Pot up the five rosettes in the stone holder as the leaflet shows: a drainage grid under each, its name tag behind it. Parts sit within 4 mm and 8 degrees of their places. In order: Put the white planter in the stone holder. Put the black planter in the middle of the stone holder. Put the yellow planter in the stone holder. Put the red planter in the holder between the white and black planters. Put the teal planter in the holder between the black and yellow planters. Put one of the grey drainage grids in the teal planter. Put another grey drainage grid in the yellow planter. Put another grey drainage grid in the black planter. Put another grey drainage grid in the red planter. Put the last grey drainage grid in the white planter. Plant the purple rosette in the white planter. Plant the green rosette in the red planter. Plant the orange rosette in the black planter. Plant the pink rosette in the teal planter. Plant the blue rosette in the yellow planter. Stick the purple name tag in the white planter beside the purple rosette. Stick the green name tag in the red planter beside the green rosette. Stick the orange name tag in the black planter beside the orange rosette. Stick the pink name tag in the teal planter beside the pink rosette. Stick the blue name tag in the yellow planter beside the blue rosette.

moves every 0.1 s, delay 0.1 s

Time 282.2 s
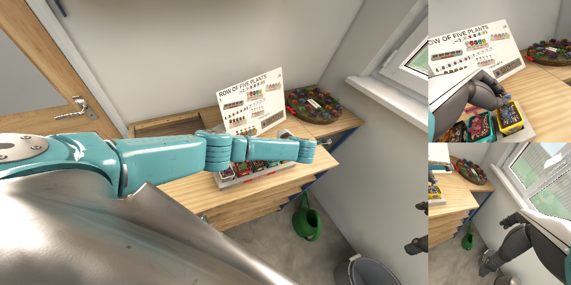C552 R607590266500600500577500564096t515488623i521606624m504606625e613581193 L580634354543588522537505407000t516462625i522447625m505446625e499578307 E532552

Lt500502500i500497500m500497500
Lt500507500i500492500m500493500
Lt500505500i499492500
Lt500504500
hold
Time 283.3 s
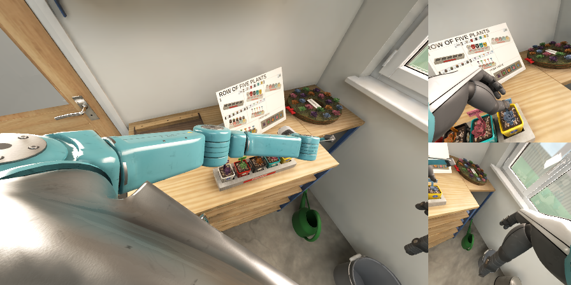C552 R607591266500600500577500564096t515488623i521606624m504606625e613581193 L580625354543588523537506407016t516468625i521438625m504438625e497573312 E532552

L505457485e502470518
L510469470e509479503
L512483464e513490492
L511493467
L507498479
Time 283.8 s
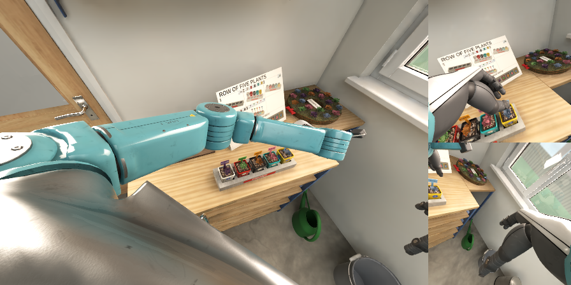C552 R607591266500600500577500564096t515488623i521606624m504606625e613581194 L584611341543588522537506407016t516468625i521438625m504438625e501565314 E532552

L504500490
L502500496
hold
hold
hold
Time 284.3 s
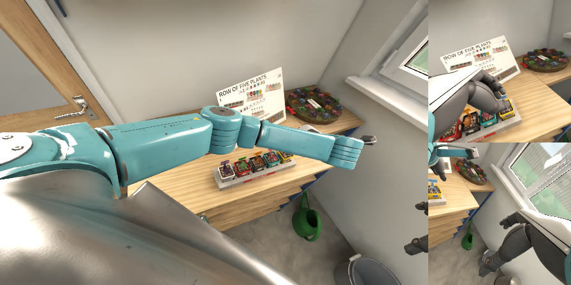C552 R607591266500600500577500564096t515488623i521606624m504606625e613581193 L585611338543588522537505407016t516468625i521438625m504438625e502565312 E532552

hold
hold
hold
hold
hold
